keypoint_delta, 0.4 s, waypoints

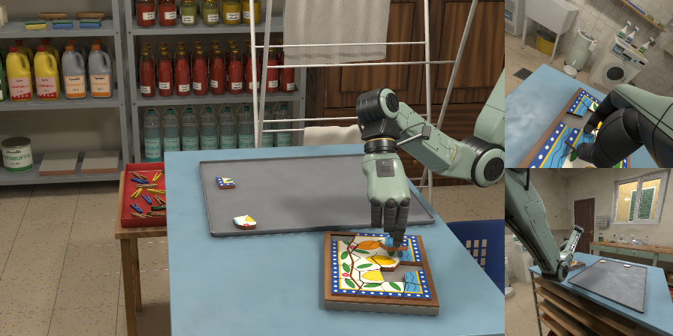R 289 680 1260, 9 100 1, -6 1 -100, 9, tips 19 36 149, 22 73 151, 8 54 76, -13 52 68. Base. Camera 758, 0 39 92, 100 -1 0

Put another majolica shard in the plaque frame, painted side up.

R524510455496501491503500508t502519494i503481493m500500500r500499500 B500500500
